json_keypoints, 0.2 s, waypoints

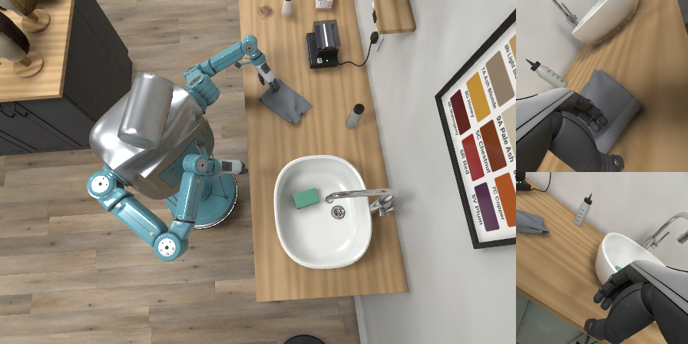R 313 116 1046, -7 12 -99, 76 65 2, 25, tips 15 26 124, 21 66 125, 4 67 125. L 114 544 906, 6 1 -100, -100 4 -6, 48, tips 15 -15 124, 21 -79 126, 4 -78 125. Camera 671 -85 2260, -22 20 -95, 75 66 -4
{"right": {"points": [321.0, 102.0, 1165.0, 295.4, 101.5, 1045.7, 329.7, 130.7, 1046.7], "thumb": [14.9, 26.4, 124.2], "index": [21.2, 66.4, 125.4], "middle": [4.4, 66.5, 124.9]}, "left": {"points": [106.4, 543.5, 1025.5, 79.6, 545.6, 903.6, 147.9, 543.2, 907.8], "thumb": [14.8, -15.0, 124.2], "index": [21.0, -78.6, 125.5], "middle": [3.7, -78.3, 125.1]}}

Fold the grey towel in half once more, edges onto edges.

{"right": {"points": [321.2, 100.7, 1165.3, 295.4, 101.2, 1045.9, 329.9, 130.5, 1047.1], "thumb": [14.9, 26.3, 124.0], "index": [21.2, 66.9, 125.0], "middle": [3.8, 67.3, 124.9]}, "left": {"points": [107.7, 543.1, 1017.0, 80.6, 545.5, 895.1, 149.9, 543.3, 899.5], "thumb": [14.9, -15.0, 124.2], "index": [21.2, -78.7, 124.8], "middle": [3.6, -78.3, 125.1]}}
